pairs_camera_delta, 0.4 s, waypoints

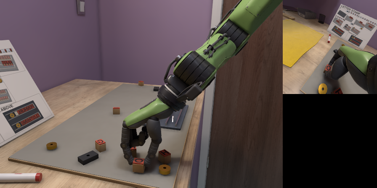R -5 142 507, -5 99 9, -98 -7 16, 9, tips 15 29 124, 15 63 125, 7 44 65, -10 42 57. Base. Camera 320, 0 -96 -29

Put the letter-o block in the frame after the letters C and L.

position x=+18 y=-45 z=-1 rotation rx=+0.4 ry=-4.7 rz=+2.4 grip=-9 thumb thumb_x=+2 thumb_y=+20 thumb_z=-6 index index_x=+3 index_y=-18 index_z=-7 middle middle_x=+0 middle_y=+1 middle_z=-2 ring ring_x=+0 ring_y=+1 ring_z=-1 | base forward=+0 left=+0 turn_left=+0.1
